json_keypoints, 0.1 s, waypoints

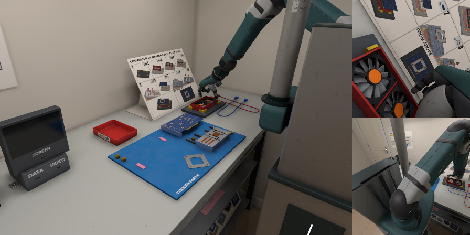R 289 595 53, 31 0 -95, -4 100 -1, 53, tips 15 1 125, 14 93 125, 6 44 74. Base. Camera -727 23 478, 72 55 -43, 62 -79 2
{"arm": {"points": [251.6, 595.7, 167.2, 290.5, 559.2, 53.8, 287.8, 631.7, 52.7], "thumb": [15.3, 0.8, 124.7], "index": [14.5, 93.0, 125.3], "middle": [6.3, 43.7, 73.8]}, "base": [0.0, 0.0, 0.000]}

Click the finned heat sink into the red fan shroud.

{"arm": {"points": [252.4, 595.5, 202.8, 291.2, 559.1, 89.3, 288.4, 631.6, 88.2], "thumb": [15.4, 0.8, 124.6], "index": [14.7, 92.6, 125.3], "middle": [6.3, 43.7, 73.3]}, "base": [0.6, 0.0, -0.001]}
